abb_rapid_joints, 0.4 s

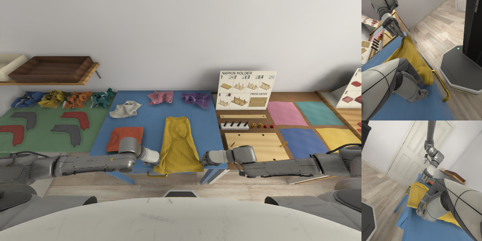R joints 32 64 -97 114 8 11 21, 329 -135 816, 0 40 -92, 7 91 40, 0, tips 17 43 133, 18 58 134, 7 48 68, -11 47 60. L joints 25 57 -78 129 37 -52 -7, 332 169 800, -1 21 -98, -4 98 21, 3, tips 16 -36 135, 17 -64 136, 7 -47 80, -10 -43 71. Torso joints 841. Base. Head 0 54. Camera 127 0 1530, 59 0 -81, 0 -100 0
T_ROB_R: MoveAbsJ [31.6,63.8,-97.4,113.7,8.4,11.4,21.5], vmax, fine, tool0;
T_ROB_R: g_MoveTo 0.0;
T_ROB_R: Set_thumb [17.4,43.0,133.2];
T_ROB_R: Set_index [18.1,57.9,134.2];
T_ROB_R: Set_middle [7.3,48.3,67.9];
T_ROB_R: Set_ring [-10.7,46.8,60.2];
T_ROB_L: MoveAbsJ [24.5,56.8,-78.1,129.4,37.5,-52.2,-7.4], vmax, fine, tool0;
T_ROB_L: g_MoveTo 3.4;
T_ROB_L: Set_thumb [16.1,-35.9,134.7];
T_ROB_L: Set_index [16.8,-64.4,136.0];
T_ROB_L: Set_middle [6.6,-46.7,80.0];
T_ROB_L: Set_ring [-10.4,-43.4,71.1];
Set_torso [841.1];
Set_base [0.0,0.0,0.0];
Set_head [0.1,54.0];

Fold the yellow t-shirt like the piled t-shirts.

T_ROB_R: MoveAbsJ [35.3,63.4,-100.0,117.5,7.5,4.0,23.8], vmax, fine, tool0;
T_ROB_R: Set_thumb [18.4,57.1,128.3];
T_ROB_R: Set_index [20.1,45.9,129.4];
T_ROB_R: Set_middle [7.3,48.2,67.8];
T_ROB_R: Set_ring [-10.7,46.9,60.2];
T_ROB_L: MoveAbsJ [24.9,57.6,-77.9,130.7,37.9,-52.9,-7.0], vmax, fine, tool0;
T_ROB_L: g_MoveTo 4.0;
T_ROB_L: Set_thumb [16.5,-36.0,134.7];
T_ROB_L: Set_index [16.6,-65.6,136.0];
T_ROB_L: Set_middle [6.6,-46.6,80.0];
T_ROB_L: Set_ring [-10.4,-43.4,71.2];
